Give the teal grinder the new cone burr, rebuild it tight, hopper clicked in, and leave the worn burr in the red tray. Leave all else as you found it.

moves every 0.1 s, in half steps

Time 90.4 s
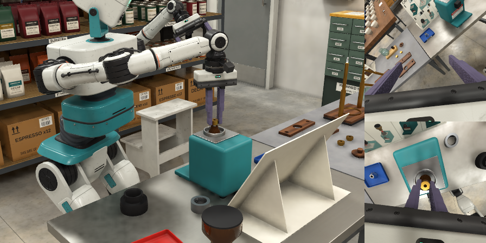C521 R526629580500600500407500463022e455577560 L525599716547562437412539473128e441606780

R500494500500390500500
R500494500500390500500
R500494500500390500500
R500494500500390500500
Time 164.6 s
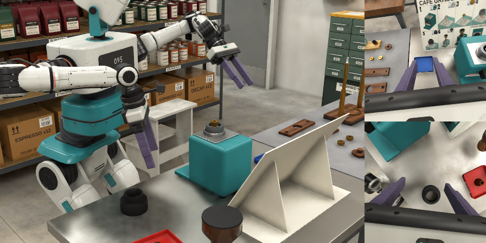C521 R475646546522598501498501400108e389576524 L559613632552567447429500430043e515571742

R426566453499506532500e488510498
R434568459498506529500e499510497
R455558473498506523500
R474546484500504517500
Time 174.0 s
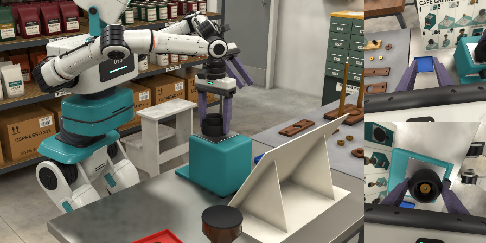C521 R526634580500600500430500572083e452560567 L559613632552567447429500430043e515571742

R500504500500530500500
R500504500500510500500
hold
hold
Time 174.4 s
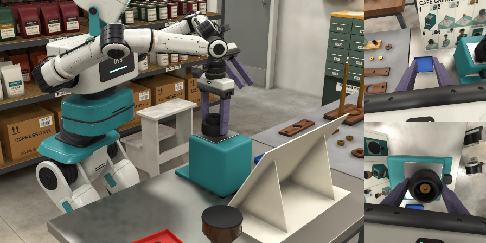C521 R526634580500600500442500581083e452559567 L559613632552567447429500430043e515571742

R500500500500500500500
hold
hold
hold
R500500500500500500514
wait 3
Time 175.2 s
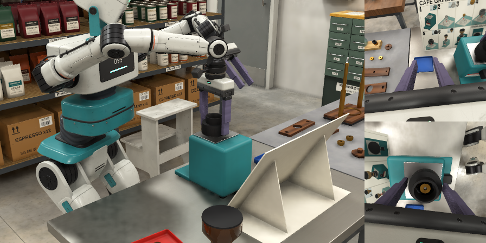C521 R526634580500600500442500581097e452559567 L559613632552567447429500430043e515571742

hold
hold
R500500500500496500500
R500502500500460500500
R500502500500418500500
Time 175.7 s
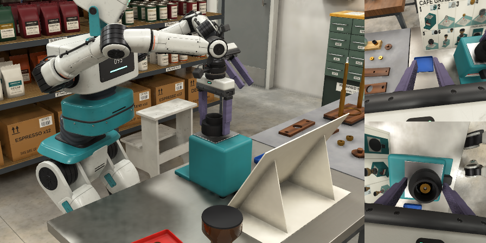C521 R526634580500600500432500573097e452560567 L559613632552567447429500430043e515571742

R500502500500396500500
R500500500500390500500
R500500500500390500500
R500498500500392500500
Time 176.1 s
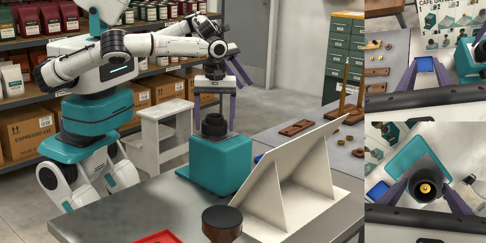C521 R526635580500600500400500501097e453563564 L559613632552567447429500430043e515571742

R500500500500392500500
R502500501500390500500
R500500500500390500500
R500500500500390500500
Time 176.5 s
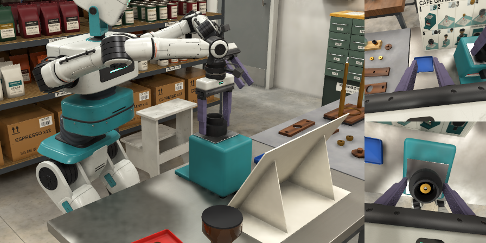C521 R526634580500600500432500427097e453566562 L559613632552567447429500430043e515571742

R500500500500390500500e499504497
R500502500500392500500
R500500500500392500500
R500500500500390500500
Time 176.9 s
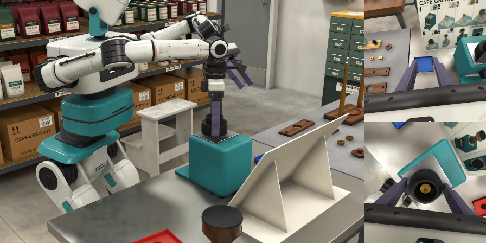C521 R526635580500600500508500400097e453568562 L559613632552567447429500430043e515572742

R501500498500390500500
R500502500500390500500
R500500500500392500500
R500500500500392500500
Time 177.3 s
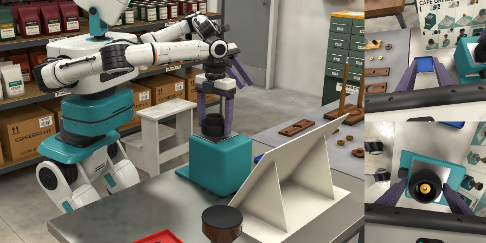C521 R526635580500600500579500439097e454570560 L559613632552567447429500430043e515572742

R500500500500390500500
R500500500500390500500
R500500500500390500500
R500500500500390500500
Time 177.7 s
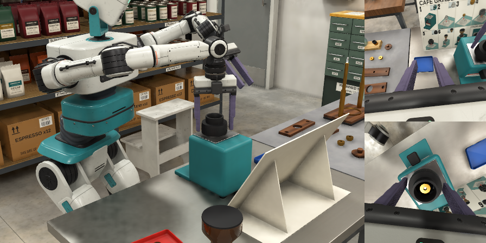C521 R526634580501600500598499519097e454573559 L559613632552567447429500430043e515572742

R500500500499392502500e501502503
R500500500499392502500
R500500500500390500500
R500502500500392500500
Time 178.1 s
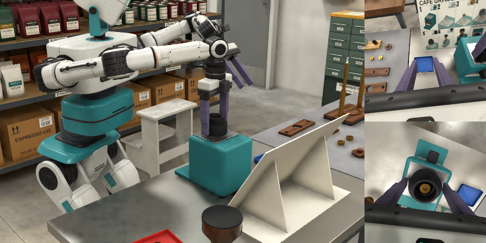C521 R526635580500600500552500585097e454574559 L559613632552567447429500430043e515571742

R500500500498416499500
R499500502500446500476
R500500500500472500500
R501500498500490500500
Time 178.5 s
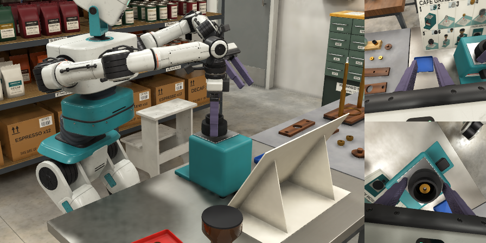C521 R526635580500600500509500600097e454575559 L559613632552567447429500430043e515571742

hold
hold
hold
hold
hold
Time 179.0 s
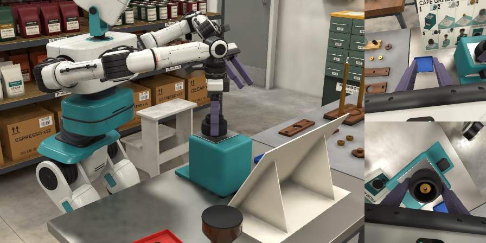C521 R526635580500600500508500600083e454575559 L559613632552567447429500430043e515571742

R500500500500546500500
R500500500500592500500
R500500500500608500500
R500500500500610500500e499488504
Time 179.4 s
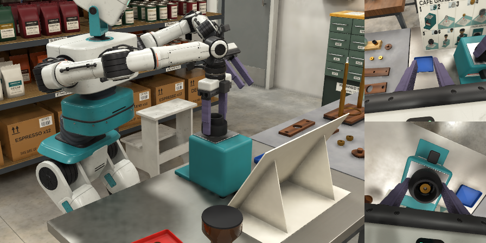C521 R526635580500600500567500574083e454574559 L559613632552567447429500430043e515571742

R500500500500610500500
R500500500500610500500
R500500500500610500500
R499500502500610500500
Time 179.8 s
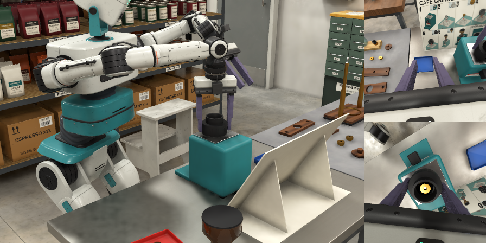C521 R526635580500600500600500500083e454572560 L559613632552567447429500430043e515571742

R499500502500608500500
R502500501500608500500
R502500501500610500500e497484508
R502500501500610500500
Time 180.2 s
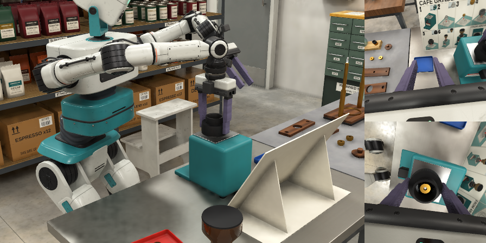C521 R526635580500600500567500426083e454570561 L559613632552567447429500430043e515571742

R502500501500610500500
R502500501500610500500
R502500501500608500500
R502500501500608500500
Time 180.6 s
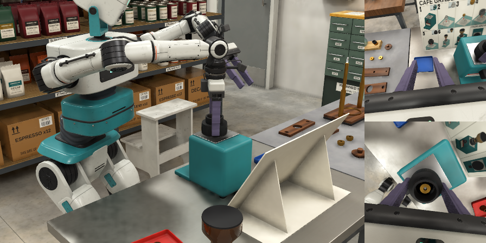C521 R526635580500600500490500400083e453568561 L559613632552567447429500430043e515571742

R502500501500610500500
R502500501500610500500
R502500501500610500500
R502500501498610499500e497484509
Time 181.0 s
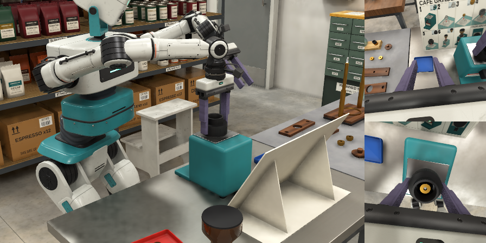C521 R526635580500600500420500441083e453566562 L559613632552567447429500430043e515571742

R500500500498610499500
R500500500498610499500
R500500500498608499500
R500500500498608499500
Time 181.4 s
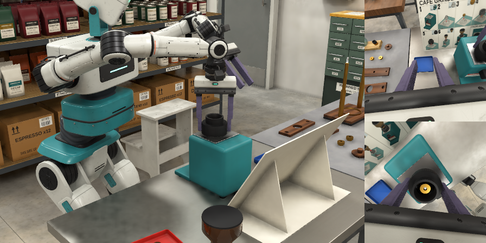C521 R526635580500600500402500519083e453563564 L559613632552567447429500430043e515571742

R500500500498610499500e499482515
R500500500500604500500
R500500500500578500500
R500500500498550499510
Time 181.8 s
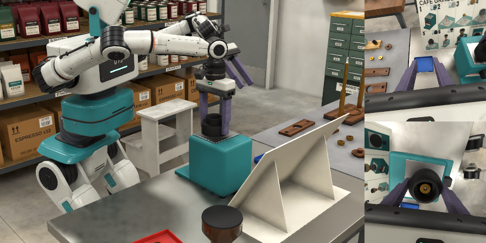C521 R526635580500600500435500576083e452560566 L559613632552567447429500430043e515572742

R500500500498526499500
hold
hold
hold
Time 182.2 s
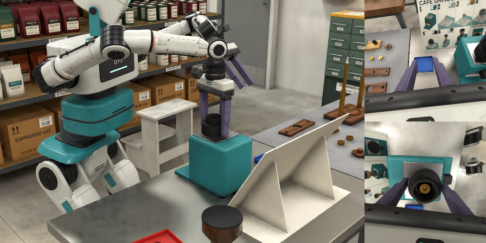C521 R526635580500600500441500581093e452560567 L559613632552567447429500430043e515572742

R501500498500500500500
hold
R500500500
hold
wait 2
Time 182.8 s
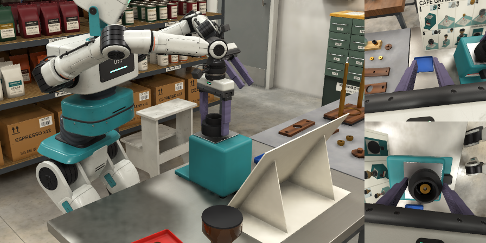C521 R526635580500600500441500581093e452560567 L559613632552567447429500430043e515572742

R500500500500454500500
R500500500500408500500
R500500500500392500500
R500500500500390500500
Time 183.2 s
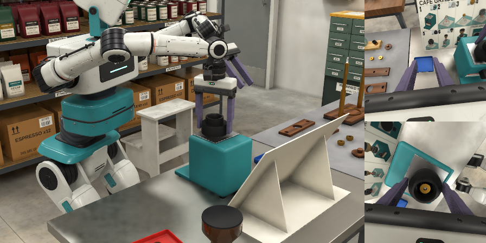C521 R526635580500600500408500538093e453562565 L559613632552567447429500430043e515572742

R500500500500390500500
R500500500500390500500
R500500500500390500500e501506496
R500500500500392500500
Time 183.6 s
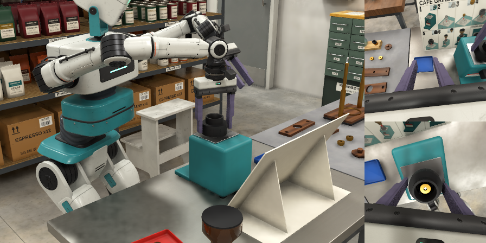C521 R526635580500600500410500457093e453565563 L559613632552567447429500430043e515572742

R500500500500392500500
R500502500500390500500
R502500501500390500500
R500500500500390500500
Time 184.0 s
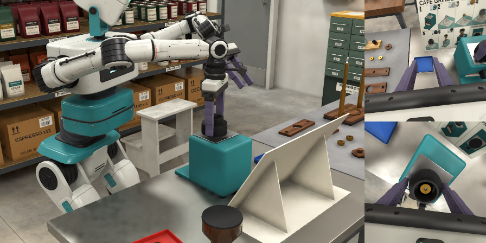C521 R526635580500600500471500404093e453567562 L559613632552567447429500430043e515571742

R500500500500390500500
R500500500500392500500
R500500500500392500500
R500500500500390500500
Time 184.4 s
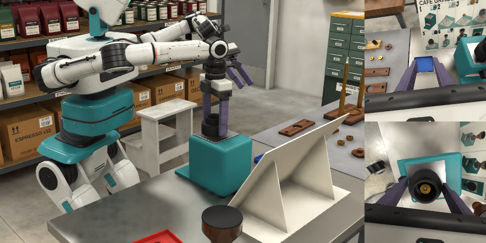C521 R526635580500600500551500414093e454570561 L559613632552567447429500430043e515572742

R500500500500390500500
R500502500500390500500e499504497
R500500500500390500500
R500498500500392500500
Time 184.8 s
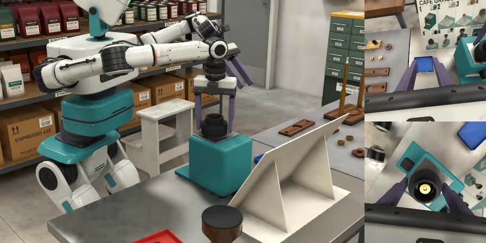C521 R526635580500600500598500481093e454572560 L559613632552567447429500430043e515572742

R500500500500392500500
R500502500500390500500
R500502500499390502500
R500500500499392502500
